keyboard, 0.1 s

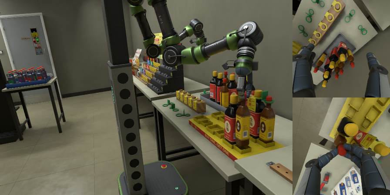R 361 259 771, 3 100 4, 65 -5 76, 9, tips 0 -14 144, 12 13 146, -12 12 146. L 396 185 1549, 0 100 0, 62 0 78, 126, tips 0 75 145, 12 -74 147, -12 -74 147. Base. Camera 536, -3 29 96, 99 10 0

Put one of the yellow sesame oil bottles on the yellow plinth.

R> f3 x9
